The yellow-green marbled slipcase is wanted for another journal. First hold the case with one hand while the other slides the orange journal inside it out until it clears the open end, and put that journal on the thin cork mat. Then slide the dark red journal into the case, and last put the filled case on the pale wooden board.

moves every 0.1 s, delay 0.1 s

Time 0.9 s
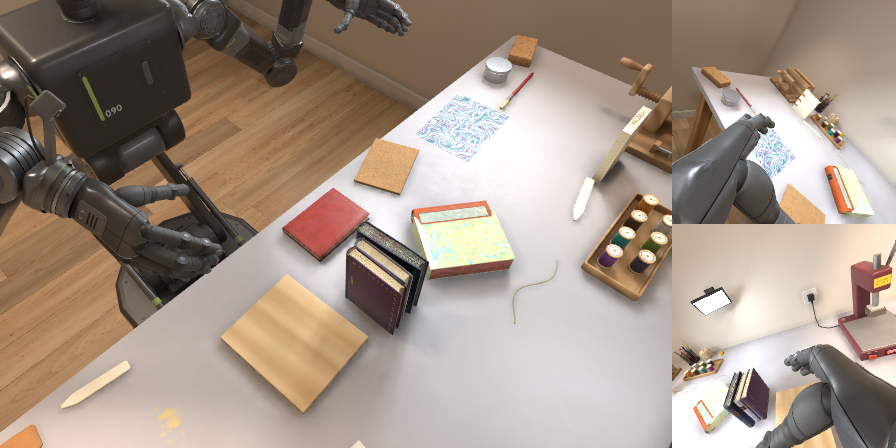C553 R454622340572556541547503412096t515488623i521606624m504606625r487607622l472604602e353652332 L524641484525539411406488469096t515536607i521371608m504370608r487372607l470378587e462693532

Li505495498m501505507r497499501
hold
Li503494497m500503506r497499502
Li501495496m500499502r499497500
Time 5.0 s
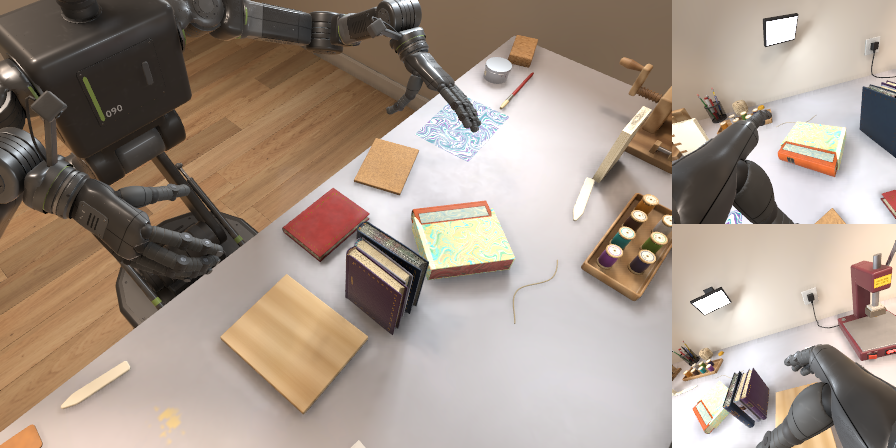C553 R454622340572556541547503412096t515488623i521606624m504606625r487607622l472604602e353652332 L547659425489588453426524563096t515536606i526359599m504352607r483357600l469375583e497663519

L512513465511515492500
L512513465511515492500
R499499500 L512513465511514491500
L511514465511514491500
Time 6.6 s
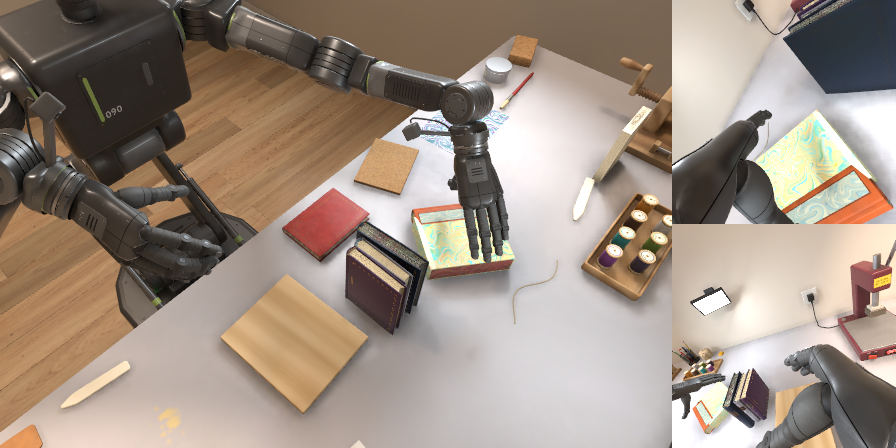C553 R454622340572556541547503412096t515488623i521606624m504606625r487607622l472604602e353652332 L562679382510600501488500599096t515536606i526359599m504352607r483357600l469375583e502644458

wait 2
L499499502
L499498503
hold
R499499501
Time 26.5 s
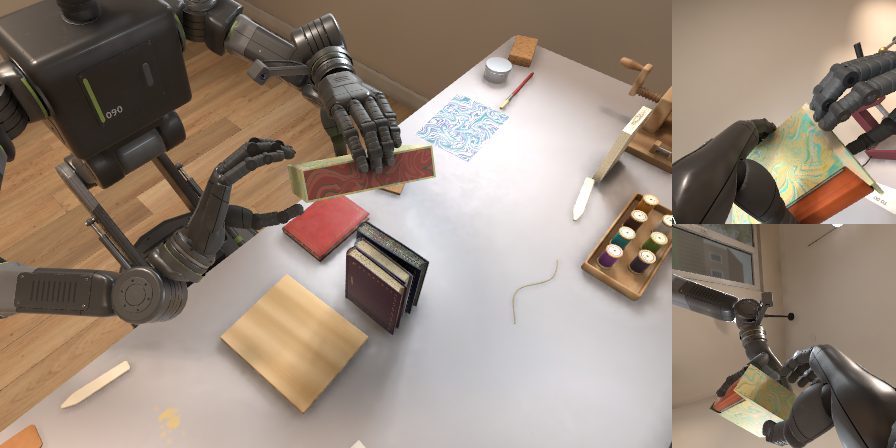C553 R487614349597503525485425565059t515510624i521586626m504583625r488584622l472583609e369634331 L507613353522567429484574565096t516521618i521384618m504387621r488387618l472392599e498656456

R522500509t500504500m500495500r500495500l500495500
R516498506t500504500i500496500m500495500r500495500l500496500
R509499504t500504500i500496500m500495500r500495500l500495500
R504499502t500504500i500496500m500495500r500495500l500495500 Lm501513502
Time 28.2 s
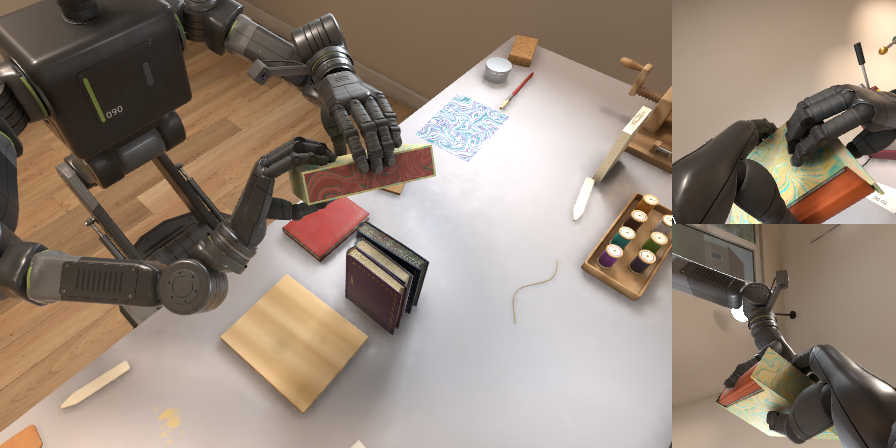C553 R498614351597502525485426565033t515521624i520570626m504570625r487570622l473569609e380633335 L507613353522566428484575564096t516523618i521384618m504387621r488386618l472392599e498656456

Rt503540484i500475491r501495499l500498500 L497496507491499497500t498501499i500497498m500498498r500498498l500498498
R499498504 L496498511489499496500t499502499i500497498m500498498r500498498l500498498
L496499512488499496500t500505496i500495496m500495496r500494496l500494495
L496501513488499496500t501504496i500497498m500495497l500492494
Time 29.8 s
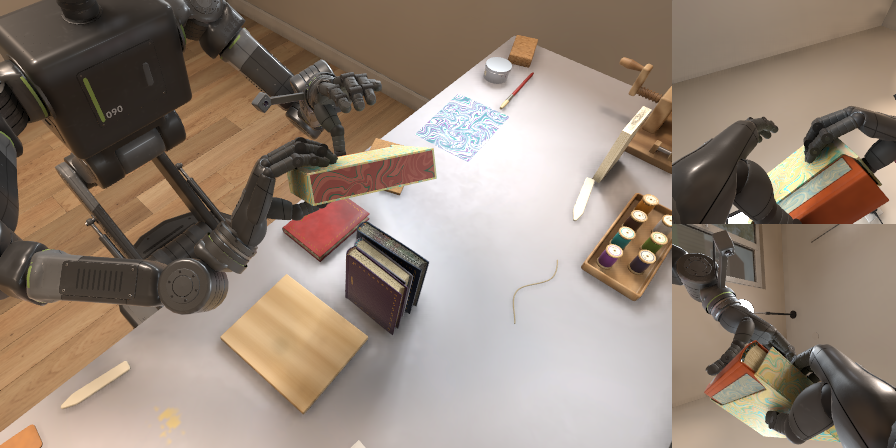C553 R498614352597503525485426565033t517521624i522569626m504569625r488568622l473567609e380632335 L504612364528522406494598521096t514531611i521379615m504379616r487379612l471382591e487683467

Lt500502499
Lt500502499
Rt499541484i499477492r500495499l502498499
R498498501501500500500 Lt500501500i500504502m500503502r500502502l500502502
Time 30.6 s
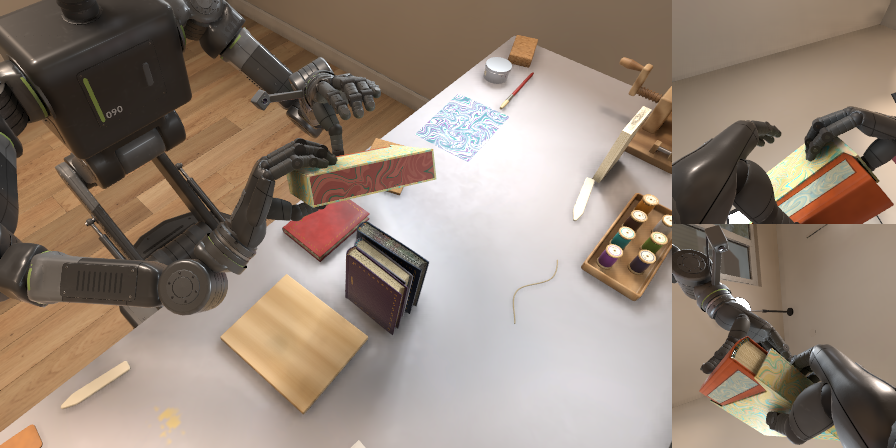C553 R498614352597503525487421559033t515521624i521568625m504569625r488569622l474569609e380634334 L504613367527525407493597524096t515532612i521390623m504391624r487389619l472392600e489682470

R499497502520500505500 L496488511509501503500t500502497i500514503m500513501r500512502l501509506
R498497501523501506500 L496486511510501504500i500512501m500512500r500511501l500507504
R498497501524501506500t502541484i499479493l500499500 L497484509510501504500i500508499m500511500r500512500l500506503
R498497500524501507500 L498484507510501503500i500508499m500512500r500512500l500505503
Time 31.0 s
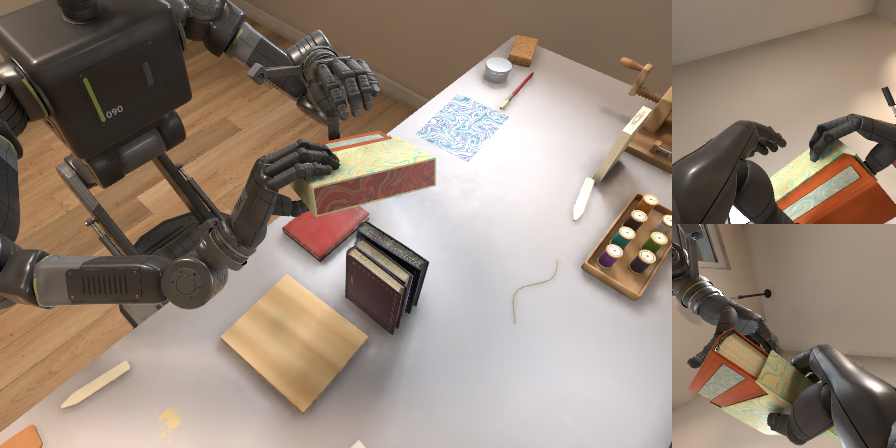C553 R498614352597503525495406533033t513520624i521568625m504569625r488569622l474570609e377641334 L503608371525538411489592537096t515534609i521407626m504407625r488404622l472402606e496673472

R499497501524500506500 L498484505510501504500t500501499i500511500m500512500r500512500l500508503
R498496501524500506500 L499484503510501504500t500497502i500501500m500499500r500505500l500508503
R498497501522501506500t505542484l500498500 L499484502508501504500t500486509i500506500m500500499r500503500l500506501
R498497501520501505500 L499486503505500502500t500498503m500504500r500504500l500502500
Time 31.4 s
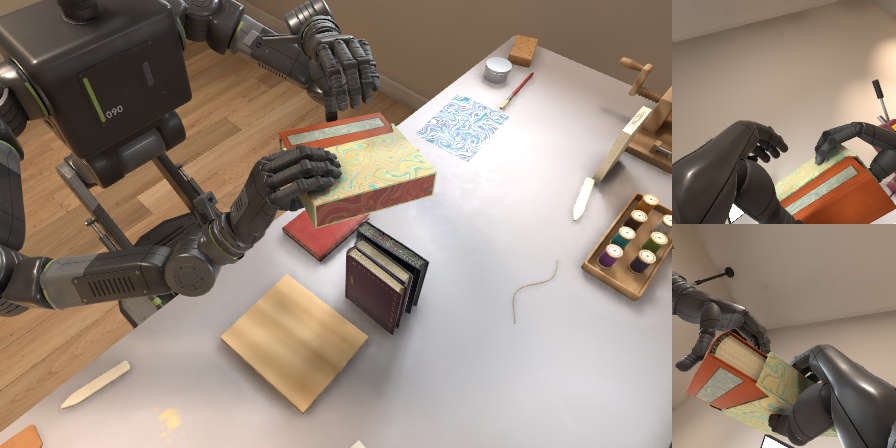C553 R498614352597504526503400502033t512520624i520567625m504569625r488570622l474570609e375650335 L503603372521551417485586549096t515530613i521414625m504413625r488414622l473414610e501662470

R499497501515501503500 L498493505500500501500t500496502i500505500m500505500l500500499
R499497502510500502500t507542484l499497500 L498500507495500499500i500501500m500501500l499499499
R499497501505500501500 L497509509489500497500t500483507i500508499m500502499l499500498
L495516510484500495500t500499501i500501500m500502500l499494498
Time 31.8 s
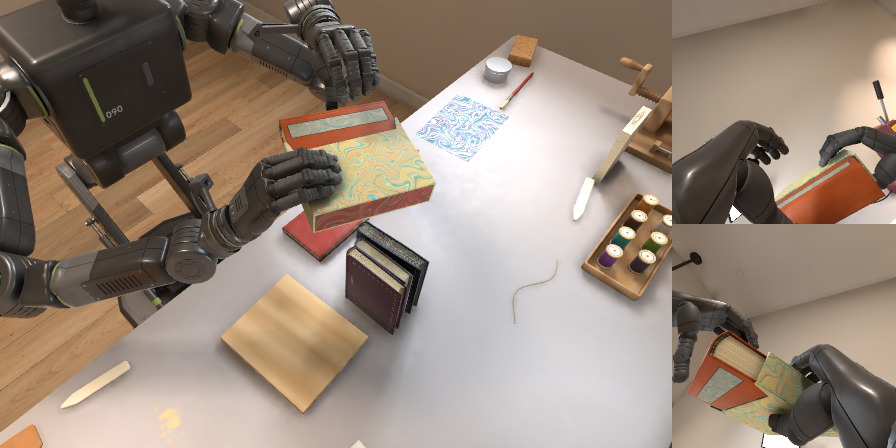C553 R498613352597504525507401488033t512520624i520567625m504569625r488570622l473570609e376656337 L503602374521548415485587546093t515526615i521419625m504417625r488418622l473418611e501662471

L495519509483500495500t500498501i500499500l499497498
Rt507542484i500481494l499496499 L496519507483499495500t500496503l500500499
L498515502486499495500t500490505i500498500l500503500
L499512497489500496500t500491505
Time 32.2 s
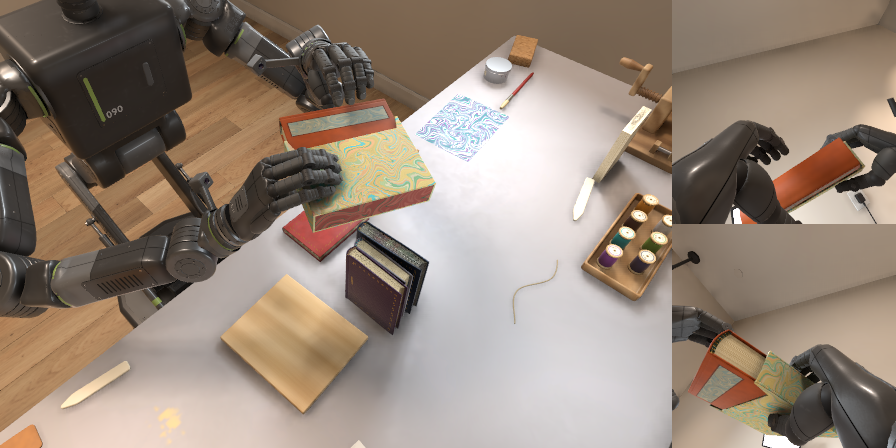C553 R498613352597504526507401487033t513520624i521567625m504569625r488569622l473569609e376656337 L502609377524527407490596525083t515518620i521420625m504419625r488418622l473416609e493679476

L501506493492500497500t500493503
L501504491494500499500t500490502
L500502493496500499500t500490501
L500501495t500490500
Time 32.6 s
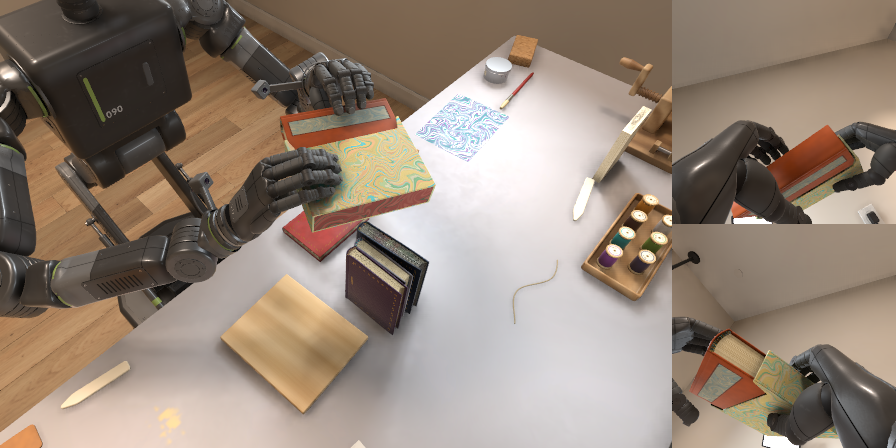C553 R498613352597504526507401488033t514520624i521567625m504569625r488569622l473569609e376656337 L502611374525516404493599515072t515506624i521419625m504419625r488418622l472417609e486686475

Rt507542484 Lt500489500
Lt500488500
Lt500493501i500503500m500501500
Lt501479499i500512499m500506499
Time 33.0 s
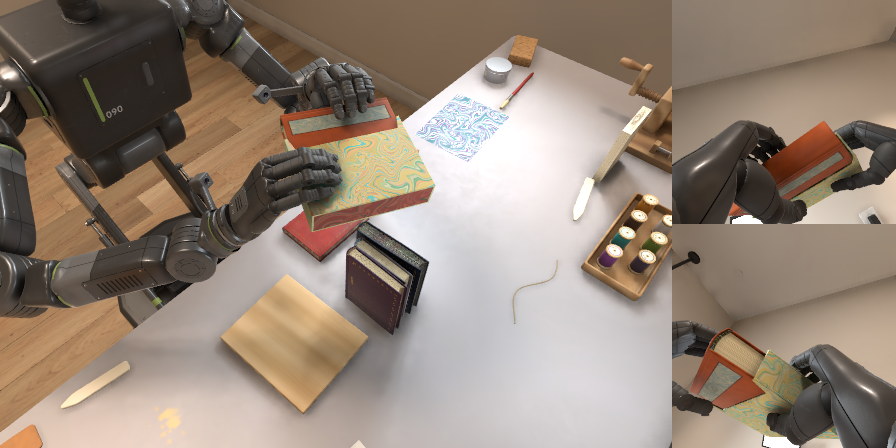C553 R498613352597503526507401488033t515520624i521568626m504568625r488569622l473569609e376656337 L502612373525515404494599514057t515492625i521420625m504420625r488418622l472417609e486687474

Lt500496500i500499500m500499500
L498498501500499499500t500498499i500501500m500503500r500505500l500505500
L498499501500498497500t499498500i500504501m499504501
L497500501500497496500t500496500i500505500m500505500r500505500l500505500
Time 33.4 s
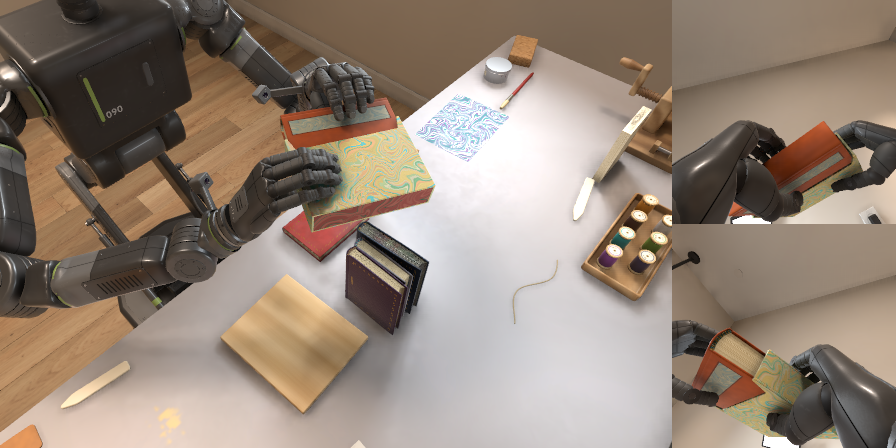C553 R498613352597504526507401488033t515520624i521568626m504568625r488569622l473569609e376656337 L502612373526515404494599514047t515485624i521423625m504422625r488421622l472420609e486687474

L496500501500497495500t500496500i500505500m500505500r500505500l500505500
L496500501500498496500t500496500i500506500m500505500r500505500l500505500
Lt500496500i500505500m500505500r500505500l500505500
L499499501500499499500t500496500i500506500m500505500r500505500l500505500
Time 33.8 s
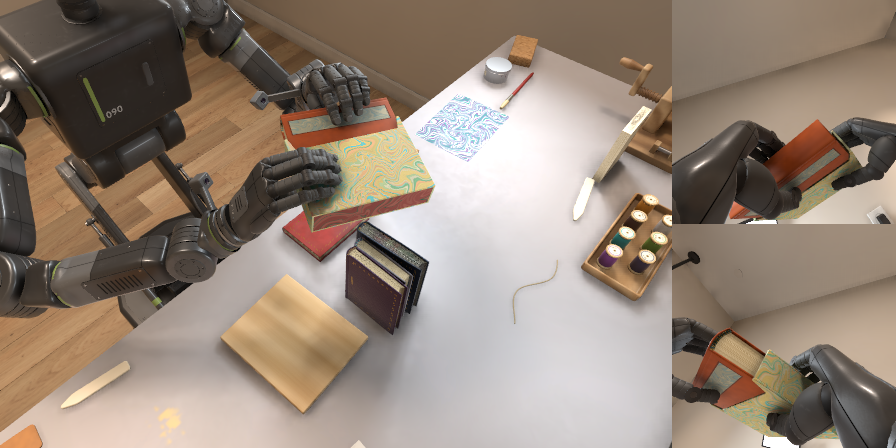C553 R498613352597504526507401488033t514520624i521567626m504568625r488569622l473569609e376656337 L502612373530513405499599513034t515479624i521431626m504429625r488427622l472426609e484688474

Lt500499500i500501500m500505500r500505500l500505500
Lt500501500m500505500r500505500l500505500
Lt500496499i500504499m500501499r500506500l500506500
Lt501489498i500508498m500501499r500507500l500506500
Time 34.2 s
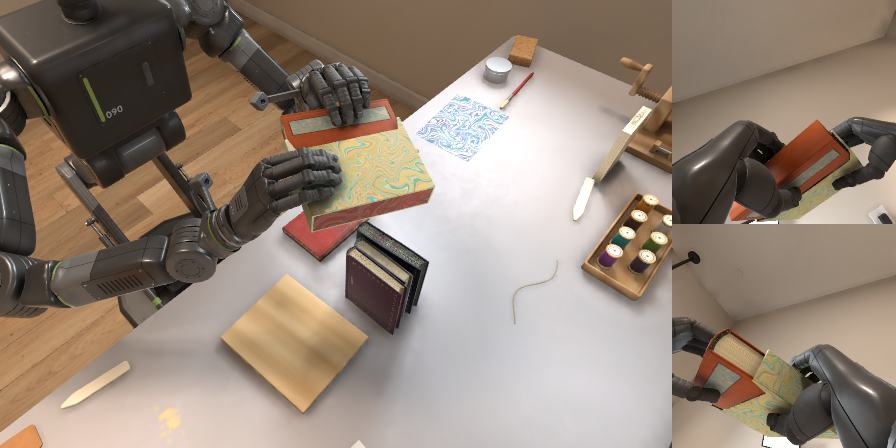C553 R498614352597504525507401488033t514520624i521567626m504568625r488569622l473569609e376656337 L502612373530513406500599513031t515479625i521432626m504434626r488434622l472432609e484688474

Lt501484497i500510498m500502499
Rt507542484l500497500 L498499500500499500500t501479495i499512497m500505499r500504499
L497499499500497500500t501479495r500505498
L496499497500494499500t501478494i499513496m500505498l501502500
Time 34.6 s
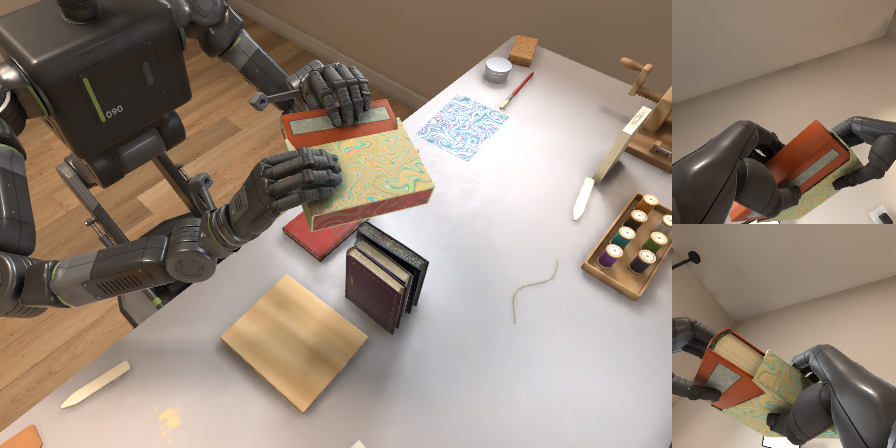C553 R498614352597504525507401488033t514520624i521567626m504568625r488569622l473569609e376656337 L502612373531513406500599513028t515477624i521434626m504434625r487436622l472437609e484688473

L495499496500492499500
L495499497501491499500r501504499
L494499499501490499500i500512497e484507483
L493498503500491499500e488505490
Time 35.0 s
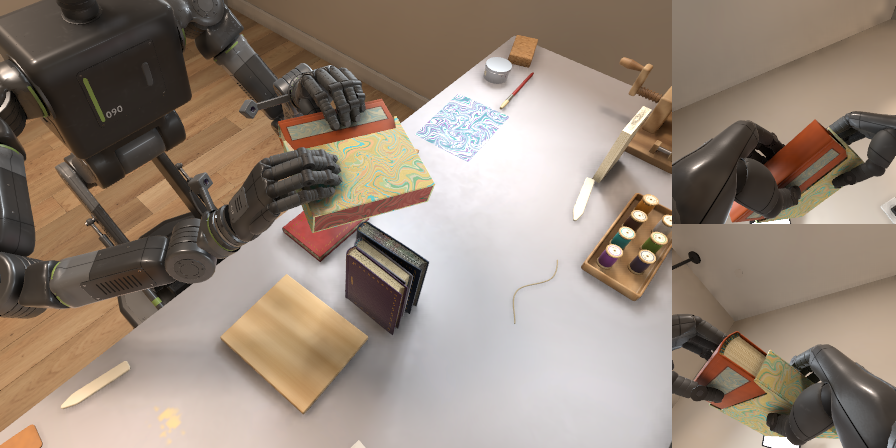C553 R497614352597504526507401488033t514520624i521567625m504568625r488569622l473569609e376656337 L501612372543513411500599514028t515477624i521434626m504435625r487436622l472437610e476692465

L492498508500493499500e492504496
L492497514500496500500e499502505
L492496519e503502511
L492495522e504501514
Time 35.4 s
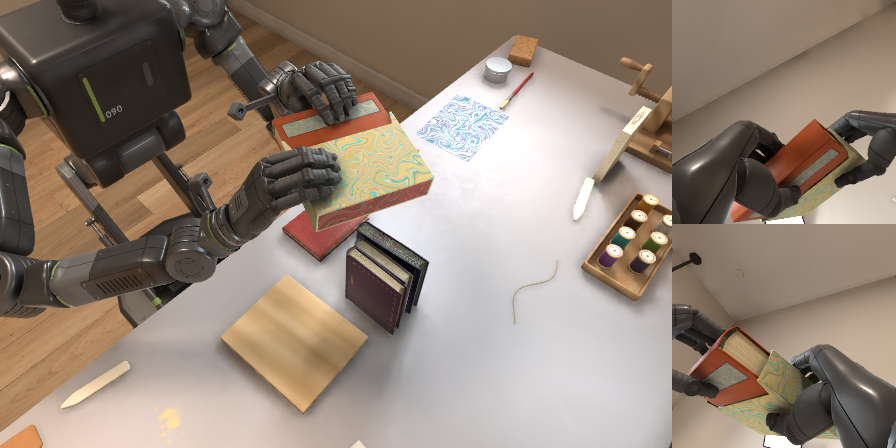C553 R497613352596504526507401488033t515520624i521567626m505568625r488569622l473569609e376655337 L499612375549513414499599514028t515477624i521434626m504434625r488436622l473437610e475693465

L492496521e503502513
L493496517
L495498512
L497497508r500505498l499502499
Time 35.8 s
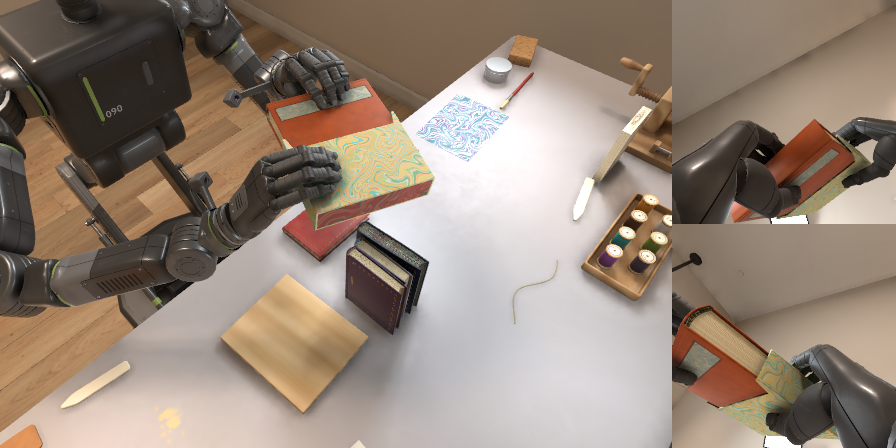C553 R498613353596503526507401488033t515520624i521567626m505568625r488569622l473569609e376655337 L496611382548513413499599514028t516477624i521434626m504434625r488436622l473438610e476694471

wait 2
L499498503
hold
L498498504t501468489i499518494m500507498r501506498l501501500
L497497507t503459484i499522492m501510497r501507497
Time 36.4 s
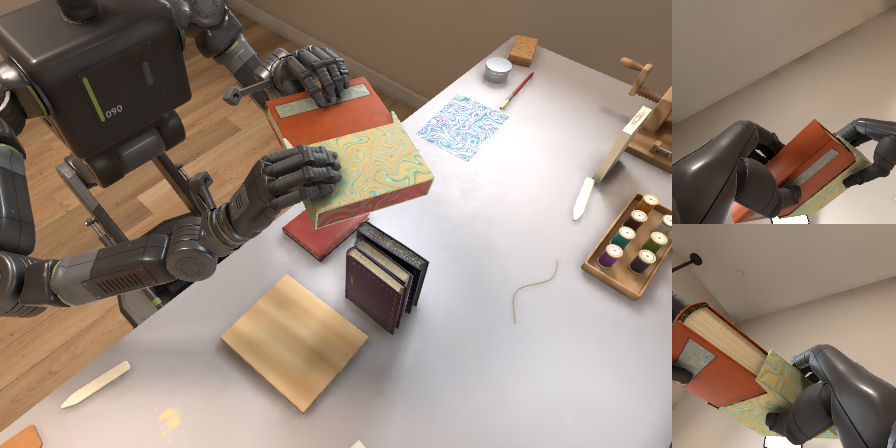C553 R498613353596503526507401488033t516519624i521567626m505568625r488569622l473569609e376655337 L496611383548513413499599514028t516477625i521434626m504435625r487437622l472438609e477694471

L495496513t503459483i499523492l501502500
L493496519t503458482i498524491m501511496l500502500
R498498497 L493496525500499500500t502458482i498524491r500506498
R496497495 L494496530501499500500l500502500
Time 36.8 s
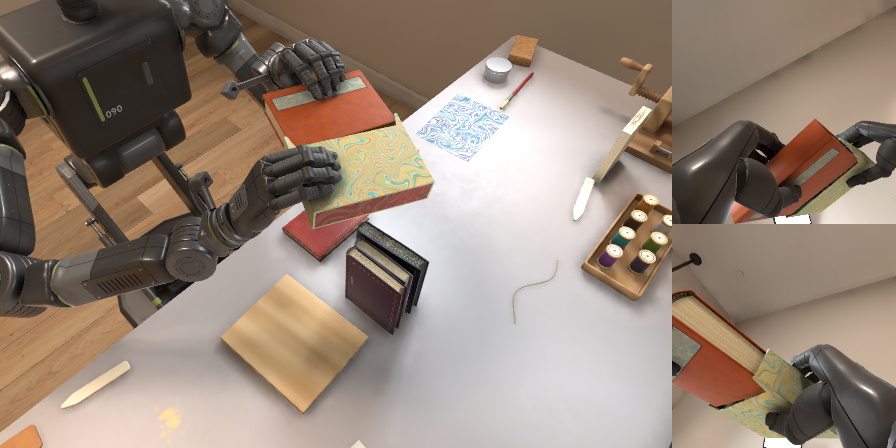C553 R498613353596503526507401488033t516520624i521567626m505568625r488568622l473569609e376655337 L495610387549513414499599514027t516477625i521434626m505435625r488437622l472439609e477694473

R492494490r500494498l501497500 L500499534502499501500
R487491487i499478493l500498500 L508502536504498502500
R481486481 L517507538505497503500
R476482476t499540484 L524510540507496504500
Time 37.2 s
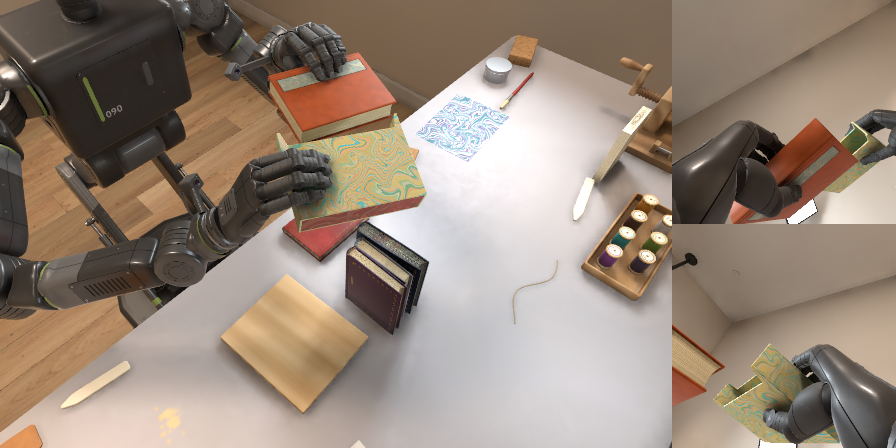C553 R494610348597503526506401487032t521521624i520570626m504568625r487566621l473565609e373654336 L497611401550518415497598519027t517477625i522434626m505436625r487438621l472439609e480694485

R473480474 L528513541508496504500
R472479473 L530514541508495504500
R475481476t498540484i500477492l500499500 L528516539508495504500
R478483478 L526520535507495504500t500458482m500509496r501505498l501501499
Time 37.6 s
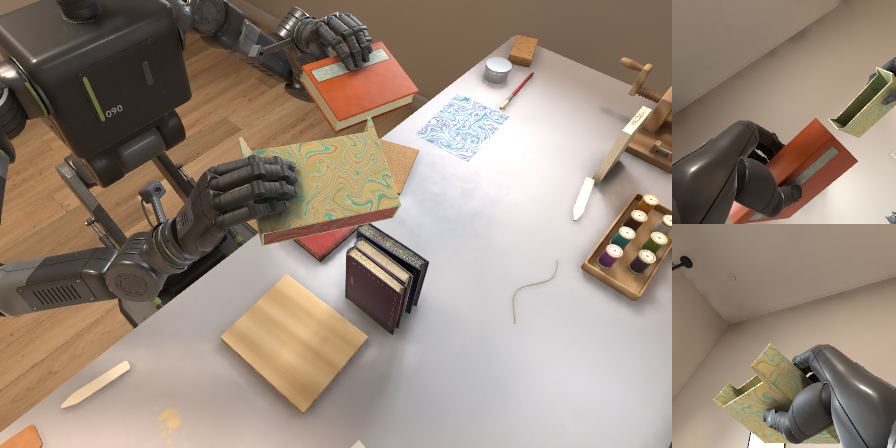C553 R484603338597503526506401487032t520521624i520570626m504568625r487566621l473565609e363646331 L509618416554529421490595529027t517477625i522435626m505436625r487438621l472439609e483689508

R484488484t497540484 L522527529507496504500
R490492490 L519534523506496504500
R495495495 L515539518506497503500
Rt497540484l501498500 L513542515506497503500
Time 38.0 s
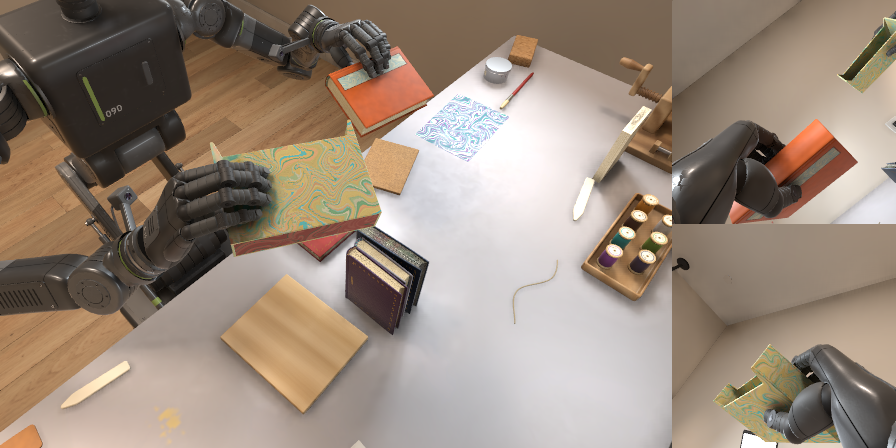C553 R478599333597503526507401487032t519521624i520569626m504568625r487567621l473565609e357641330 L518630427556540427483591537027t516477625i522435626m504436625r488437621l473439609e477685527

L512544514506497503500
R498499501 L511544513506496503500
Rt496540484r501496499 L511544513506496502500
L511543513506497502500
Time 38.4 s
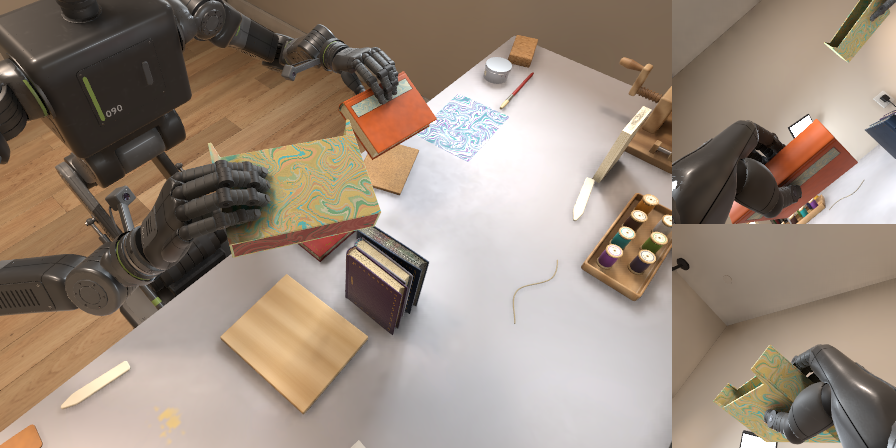C553 R478599332597503526507401487032t519521624i520569626m504568625r487567621l473565609e356640330 L524649432557548433478587544027t516477625i522435626m504436625r488437621l473439609e466687536

L511541513505497503500
L509537512505497503500
Rt496540484i500478493 L506529509504498502500
L504520506503499501500
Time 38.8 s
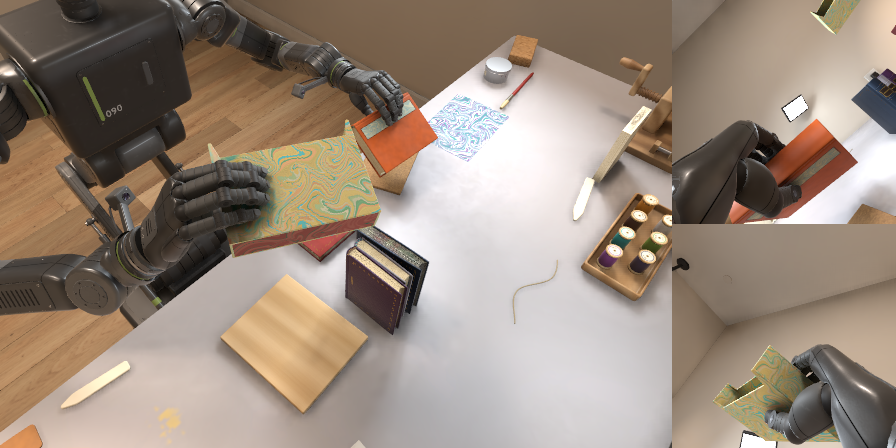C553 R478599332597503526507401487032t518521624i520569626m504568625r488567621l473566609e356640330 L528666437558555439473583549027t516477625i522435626m504436625r488437621l473439609e458688541

L502510504
hold
Rt495540484l502497499 Lt499458482
hold
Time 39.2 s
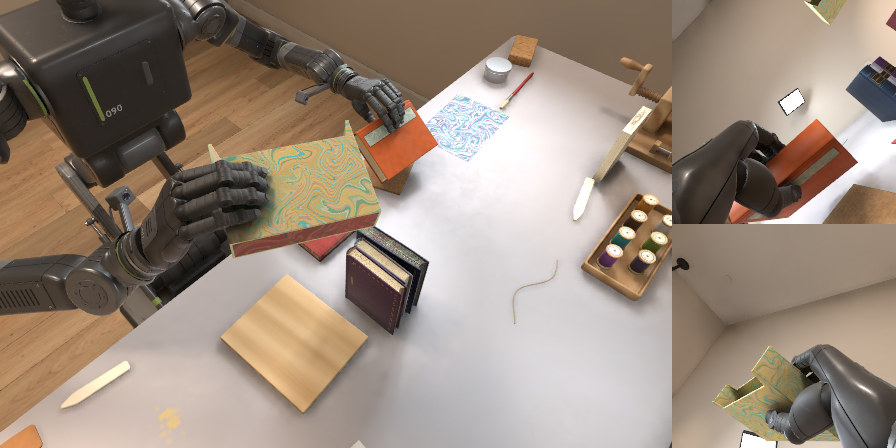C553 R478599332597503526507401487033t517521624i520569626m504569625r488568621l473566609e356640330 L530670439557556441472582551027t516477625i522435626m504436625r488437621l473439609e456687542

hold
Rl501498499
hold
R498498500 L499497499
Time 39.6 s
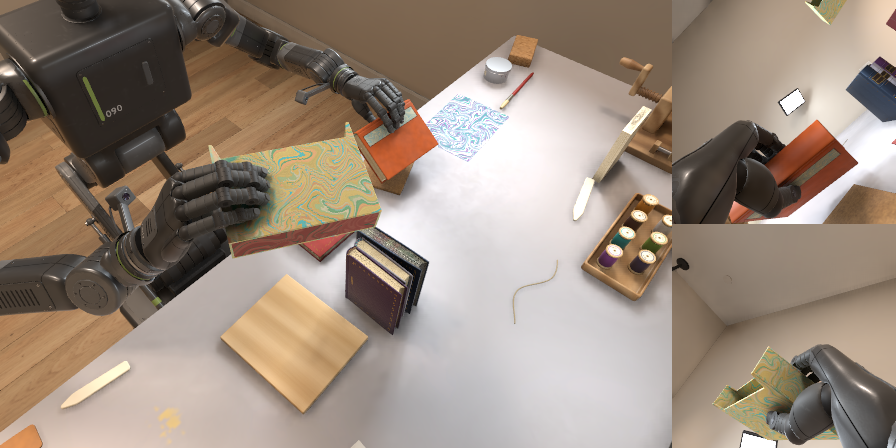C553 R478599332597503526507401487033t515521624i520569626m504569625r488568622l473568609e356640330 L530670439557557441472582551027t515477625i522435626m504436625r488437621l473439609e456687542

hold
hold
R498499500
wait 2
L498501500499501500500
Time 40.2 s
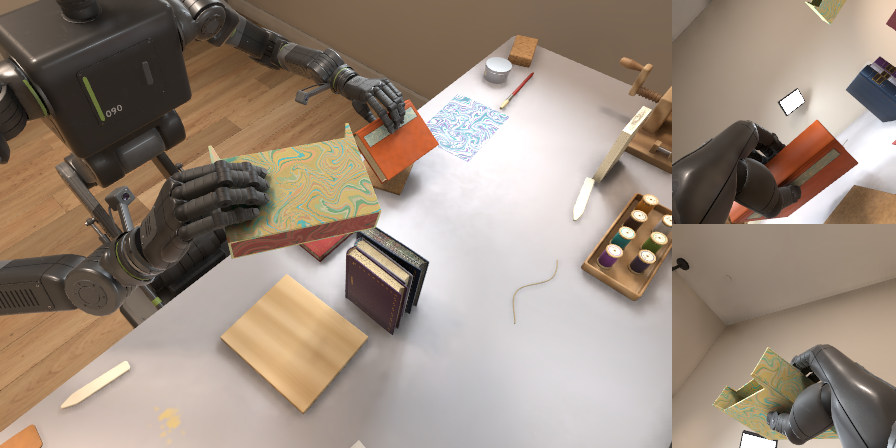C553 R478599332597503526507401487033t515521624i520569626m504569625r488569622l473568609e356640330 L530670438557557441472582551027t515477625i522435626m504436625r488437621l473439609e457687542

L498505500
L498510500499502501500
L499514501499503501500
L499515501499503501500
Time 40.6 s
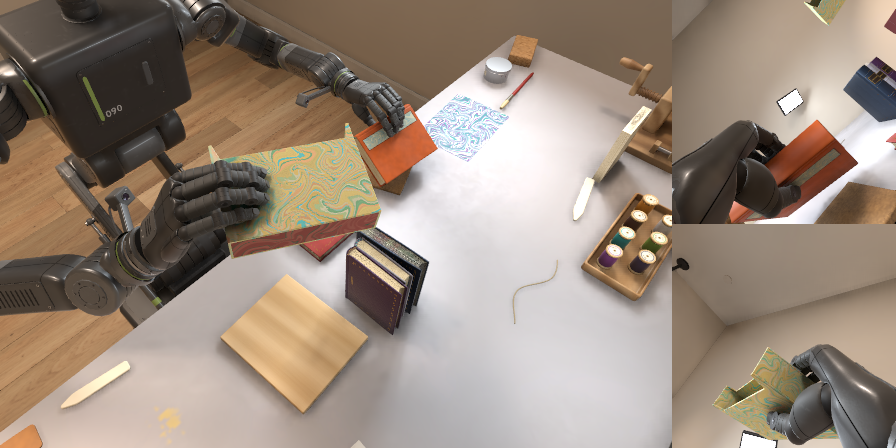C553 R478599332597503526507401487033t515521624i520569626m504569625r488569622l473568609e356640330 L530673438556557439472582550027t515477625i522435626m504436625r488437621l473439609e456687543

L499513501499502501500
L498507500
L498503500500501500500
hold
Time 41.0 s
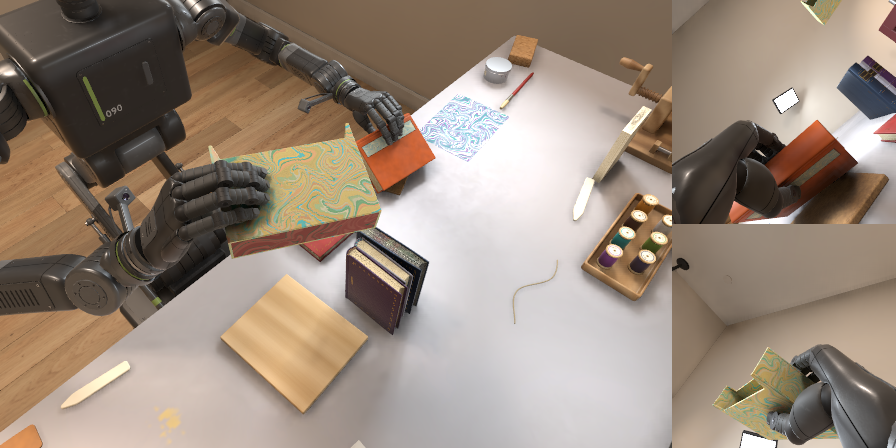C553 R478599332597503526507401487033t515521624i520569626m504569625r488569622l473568609e356640330 L530679438553557437472582550027t515477625i522435626m504436625r488437621l473439609e456685545

hold
L499499500
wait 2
L500497499t499477494i499512497m500505499r500503499l500501500
L500495498500500501500t501500500i500501500m500501500r500501500l501500500
